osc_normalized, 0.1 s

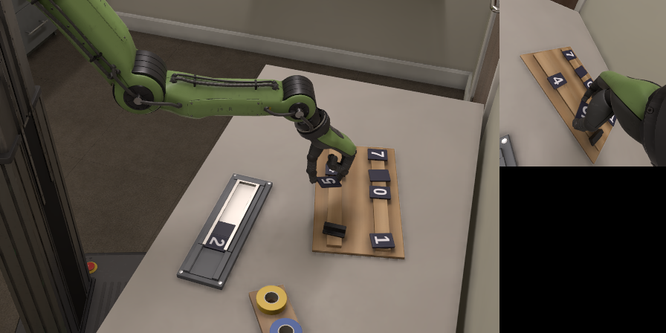R 583 -127 77, -12 -13 -99, 96 26 -15, 26, tips 15 18 124, 15 74 125, 6 44 65, -10 41 58. Base. Camera 411 -1099 946, 1 76 -65, 100 -2 -1

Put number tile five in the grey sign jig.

[-0.057, -0.059, 0.020, -0.079, 0.080, 0.165, 0.77, 0.000, 0.000, 0.000, 0.000, 0.000, 0.000, 0.000, 0.000, 0.000, 0.000, 0.000, 0.000, 0.000, 0.000, 0.000]
